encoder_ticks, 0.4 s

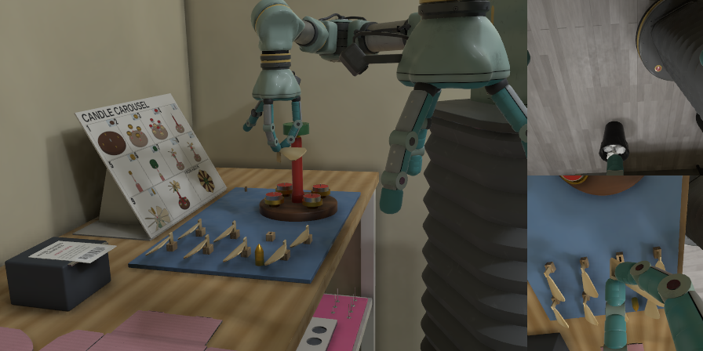R joints 82 67 -75 121 -131 122 77, 403 -338 189, 0 0 -100, -42 91 0, 74, tips 0 -118 122, 8 4 147, -7 4 147. L joints 93 64 -72 132 -123 131 -67, 347 289 255, 0 0 -100, 0 -100 0, 142, tips 0 82 147, 71 -41 147, -71 -41 147. Torso joints 427. Base. Camera 590 781 389, -13 -96 -23, -99 15 -4
2983,2809,1196,3422,559,3431,2924,74,0,-118,122,8,4,147,-7,4,147,3101,2776,1225,3553,650,3534,1285,142,0,82,147,71,-41,147,-71,-41,147,427,0,0,2048

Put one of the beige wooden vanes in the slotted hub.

3147,2922,1117,3410,606,3500,2183,59,0,-118,122,1,3,144,-1,3,144,3101,2775,1225,3553,650,3534,1284,142,0,82,147,71,-41,147,-71,-41,147,427,0,0,2048
